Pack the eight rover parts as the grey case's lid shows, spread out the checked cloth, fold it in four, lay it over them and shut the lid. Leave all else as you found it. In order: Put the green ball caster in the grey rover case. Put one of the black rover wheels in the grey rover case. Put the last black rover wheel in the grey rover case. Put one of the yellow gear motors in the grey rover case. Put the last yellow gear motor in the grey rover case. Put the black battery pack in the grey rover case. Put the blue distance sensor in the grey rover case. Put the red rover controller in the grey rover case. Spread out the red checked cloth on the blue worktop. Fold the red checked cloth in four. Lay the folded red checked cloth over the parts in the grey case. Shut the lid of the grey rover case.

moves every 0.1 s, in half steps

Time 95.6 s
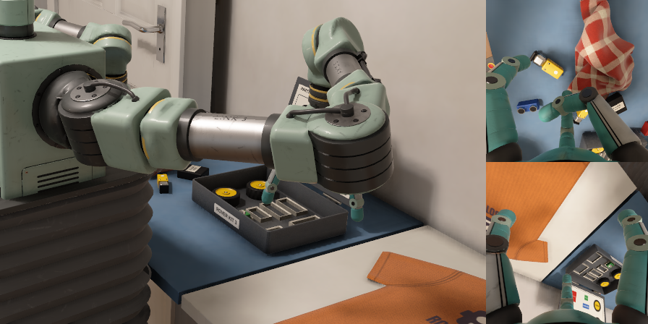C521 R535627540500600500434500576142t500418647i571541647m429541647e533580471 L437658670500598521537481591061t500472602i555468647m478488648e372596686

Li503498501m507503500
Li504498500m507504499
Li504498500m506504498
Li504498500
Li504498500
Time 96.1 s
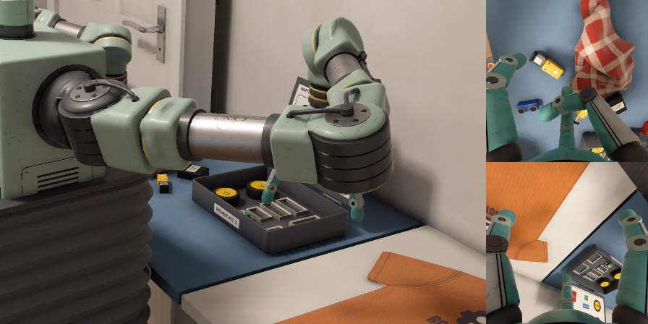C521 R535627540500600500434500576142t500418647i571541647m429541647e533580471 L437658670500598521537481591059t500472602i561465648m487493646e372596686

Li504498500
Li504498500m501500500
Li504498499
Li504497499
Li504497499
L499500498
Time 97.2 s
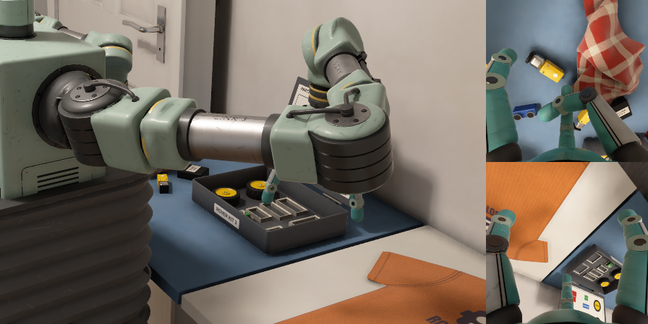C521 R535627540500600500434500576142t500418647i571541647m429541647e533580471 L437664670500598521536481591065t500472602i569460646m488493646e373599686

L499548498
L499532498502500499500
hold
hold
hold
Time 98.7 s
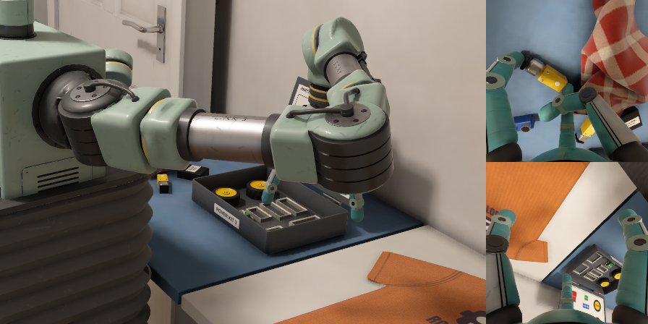C521 R535627540500600500434500576142t500418647i571541647m429541647e533580471 L437671670500598521536480591057t500472602i562465647m490495647e374603685

Li494503501m503499501
Li492504501m504499500
Li490505501m505498499
Lm506498498
Lm507497497
hold
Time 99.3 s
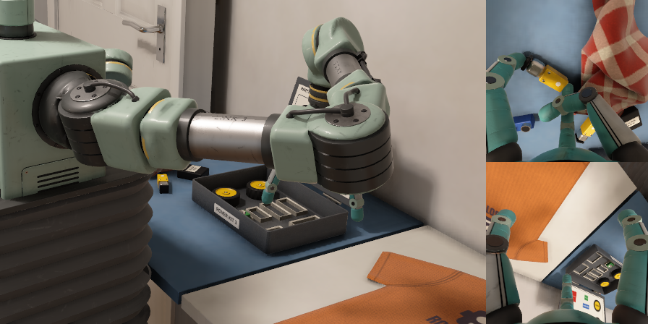C521 R535627540500600500434500576142t500418647i571541647m429541647e533580471 L437671670500598521536480591056t500472603i560466647m490496648e374603685

hold
L499484498
L499468498
L499440498
L497424500
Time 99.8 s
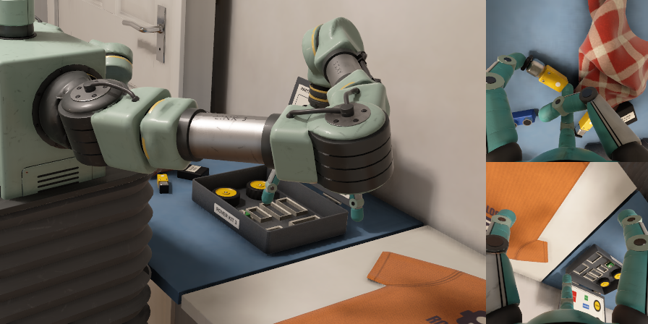C521 R535627540500600500434500576142t500418647i571541647m429541647e533580471 L437666670500598521536480591056t500472602i560466647m490495647e374601686

L497434500
hold
hold
L497492500
hold
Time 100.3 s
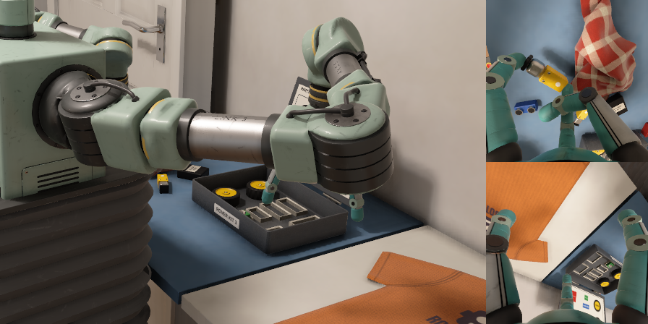C521 R535627540500600500434500576142t500418647i571541647m429541647e533580471 L437660670500598521536480591056t500472602i560466647m490495647e373597686

hold
L499476498
L506456495500502500500
L533448481500510500500
L566456464500520500500
L596470449500528500500
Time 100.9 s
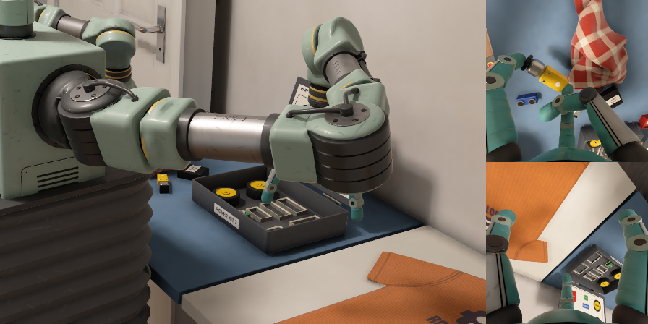C521 R535626540500600500434500576142t500418647i571541647m429541647e533580471 L441654668501598521539480590056t500472602i560466647m490495647e377594686

L615480437500534500500
L625486433499538498500
L628490431500540497500
L628490431500540497500
L628492431500540497500
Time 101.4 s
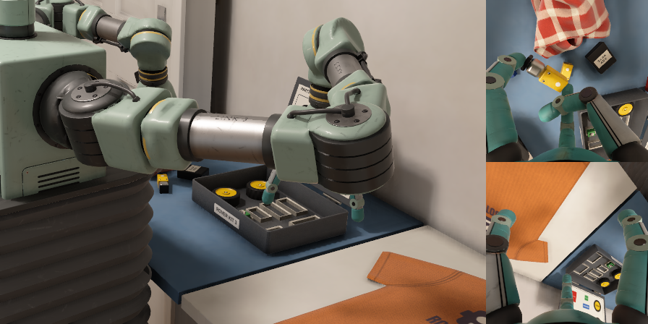C521 R535627540500600500434500576142t500418647i571541647m429541647e533580471 L463651656506598520559480578056t500472603i560466647m490495647e402592684

L628492431500540497500
L628494431500538497500
L628496431500538497500
L628498431500538497500
L628500431499540498500
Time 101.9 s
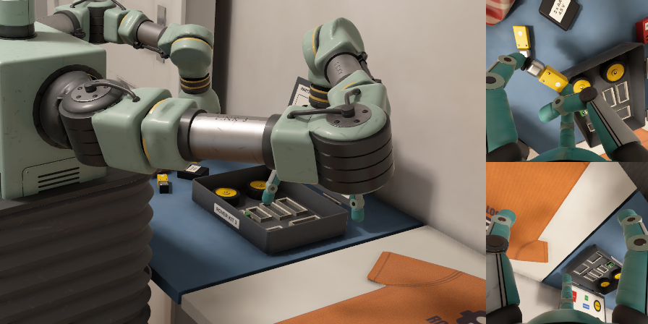C521 R535627540500600500434500576142t500418647i571541647m429541647e533580471 L488651643512598518576479561056t500472602i560466647m490495647e426591675

L626500432498540497500
L626500432498540497500
L626502432499540496500
L626502432500540497500
L626504432500538497500
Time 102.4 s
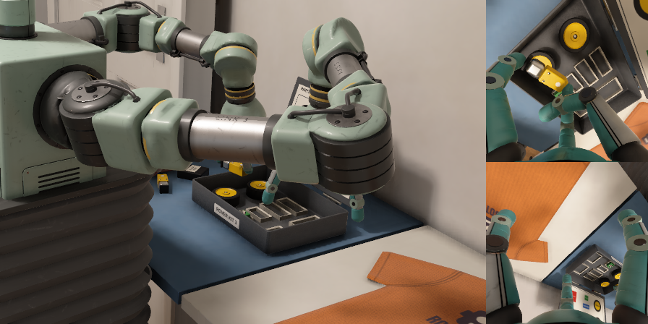C521 R535627540500600500434500576142t500418647i571541647m429541647e533580471 L512652630516598514589479540056t500472602i560466647m490495647e444592662

L618510438500536497500
L603518444500532497500
L570532461500522497500
L539542479500514497500
R496496501 L514536492
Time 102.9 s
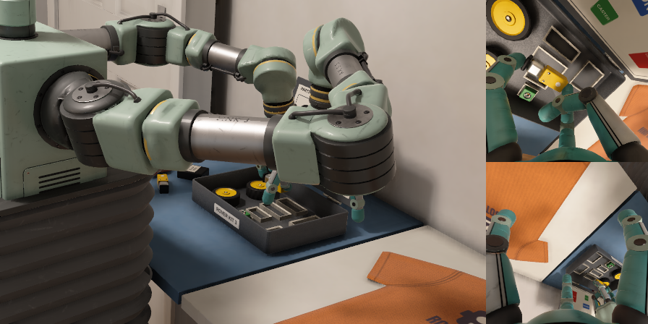C521 R535627540500600500434500576142t500418647i571541647m429541647e533580471 L531656620519598510595479522056t500472603i560466647m490495647e457594647

hold
hold
hold
hold
hold
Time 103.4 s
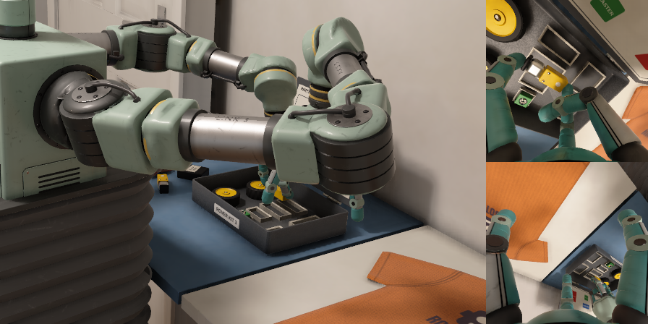C521 R535626540500600500434500575142t500418647i571541647m429541647e533580471 L531659620520597510595478521056t500472602i560466647m490495647e457597647

L496512501499498498500
L497526502
L495538504
L497540502
L496536501
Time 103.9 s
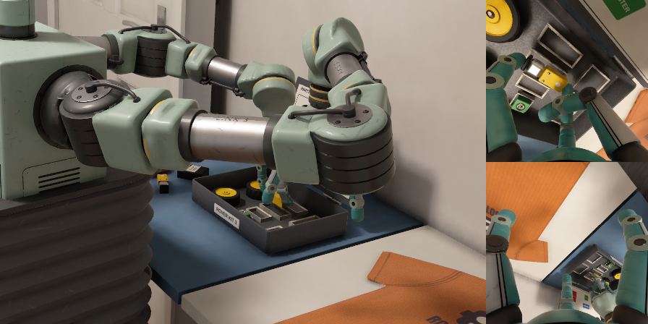C521 R535627540500600500434500576142t500418647i571541647m429541647e533580471 L531664620520597510595478522056t500472602i560466647m490495647e457600647

L496530501
L497520500
L496510501
hold
hold
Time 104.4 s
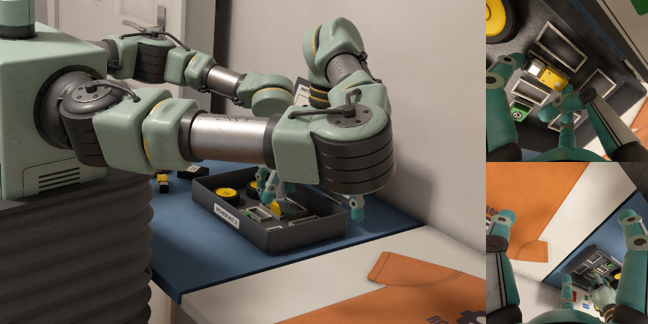C521 R535627540500600500434500576142t500418647i571541647m429541647e533580471 L531668620521597510595478522056t500472602i560466647m490495647e456603647

L497498500
hold
Li504498500m495497500
hold
Li504497500m495497500
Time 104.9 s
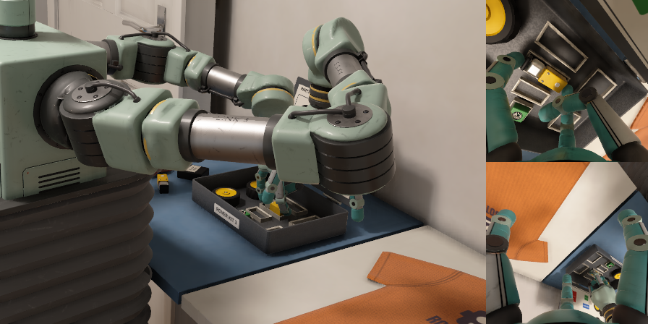C521 R535627540500600500434500576142t500418647i571541647m429541647e533580471 L531668620521597510595478522060t500472603i562464647m487493647e456603647

Li503498500m495497499
Li500499500m494496500
Li499501500
Lm497498500
hold
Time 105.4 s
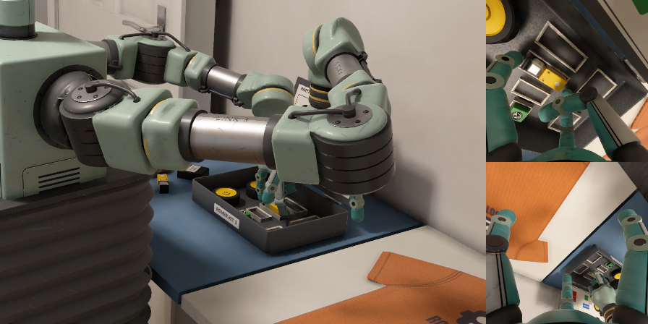C521 R535627540500600500434500576142t500418647i571541647m429541647e533580471 L531668620521597510595478522066t500472602i563464647m480489647e456603647

hold
hold
hold
L497472500
L494448502498500501500e500478503
L477418509498502507500
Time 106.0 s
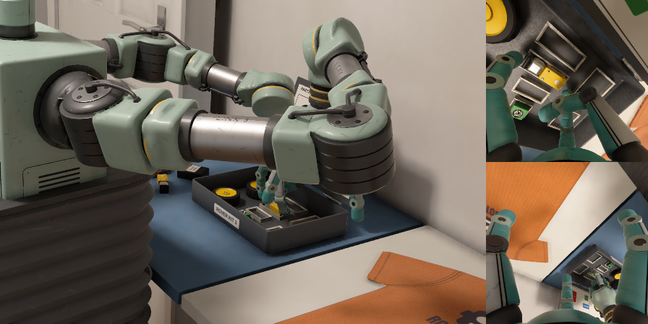C521 R535627540500600500434500576142t500418647i571541647m429541647e533580471 L531666620520597510595478522066t500472602i563464647m480489647e457601647

L455408520495506514500
L420424537492512523500
L391450551488516531500
L369476559486518538500
L359490564486520542500
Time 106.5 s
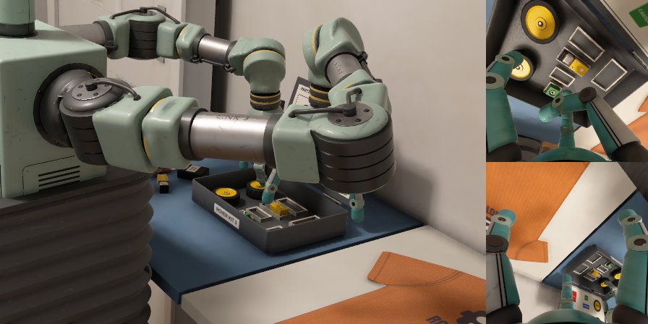C521 R535627540500600500434500576142t500418647i571541647m429541647e533580471 L517654627507600504598492516066t500472602i563464647m480489647e450592656

L354498565485520543500
L354502565486520545500
L353508564486520545500
L356510564486520545500
L359514562486520542500
